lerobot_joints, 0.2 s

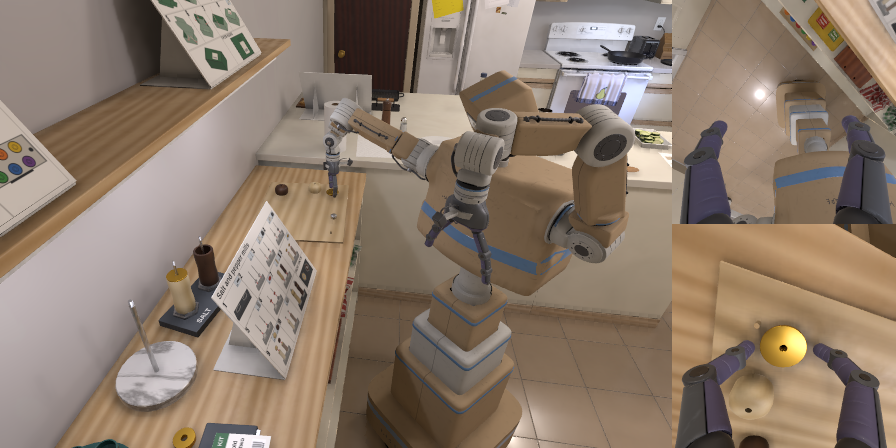R joints -47 120 -85 79 51 27 58, 51 -727 28, 0 0 -100, 43 90 0, 66, tips 0 -42 146, 0 41 146. L joints 162 -3 -146 79 -51 80 -107, 378 157 375, 0 0 -100, 0 -100 0, 126, tips 0 75 146, 0 -74 147. Torso joints 496. Base. Camera 969 534 902, -49 -66 -56, -81 59 1
{"right_j1.pos": -46.9, "right_j2.pos": 120.1, "right_j3.pos": -84.8, "right_j4.pos": 78.9, "right_j5.pos": 50.6, "right_j6.pos": 27.0, "right_j7.pos": 57.6, "right_grip.pos": 53, "right_thumb_x.pos": 0.0, "right_thumb_y.pos": -41.6, "right_thumb_z.pos": 146.1, "right_index_x.pos": 0.0, "right_index_y.pos": 41.4, "right_index_z.pos": 146.5, "left_j1.pos": 162.5, "left_j2.pos": -3.3, "left_j3.pos": -146.4, "left_j4.pos": 78.7, "left_j5.pos": -50.7, "left_j6.pos": 80.2, "left_j7.pos": -107.3, "left_grip.pos": 100, "left_thumb_x.pos": 0.0, "left_thumb_y.pos": 74.5, "left_thumb_z.pos": 146.0, "left_index_x.pos": 0.0, "left_index_y.pos": -74.1, "left_index_z.pos": 146.5, "t1.pos": 495.7, "forward.pos": 0.0, "left.pos": 0.0, "turn_left.pos": 0.0}

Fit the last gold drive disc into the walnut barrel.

{"right_j1.pos": -48.6, "right_j2.pos": 119.4, "right_j3.pos": -83.5, "right_j4.pos": 78.2, "right_j5.pos": 50.8, "right_j6.pos": 26.2, "right_j7.pos": 58.1, "right_grip.pos": 53, "right_thumb_x.pos": 0.0, "right_thumb_y.pos": -42.4, "right_thumb_z.pos": 146.0, "right_index_x.pos": 0.0, "right_index_y.pos": 41.9, "right_index_z.pos": 146.4, "left_j1.pos": 162.4, "left_j2.pos": -3.3, "left_j3.pos": -146.4, "left_j4.pos": 78.7, "left_j5.pos": -50.7, "left_j6.pos": 80.1, "left_j7.pos": -107.3, "left_grip.pos": 100, "left_thumb_x.pos": 0.0, "left_thumb_y.pos": 74.5, "left_thumb_z.pos": 146.0, "left_index_x.pos": 0.0, "left_index_y.pos": -74.1, "left_index_z.pos": 146.5, "t1.pos": 496.0, "forward.pos": -0.1, "left.pos": 0.0, "turn_left.pos": 0.0}
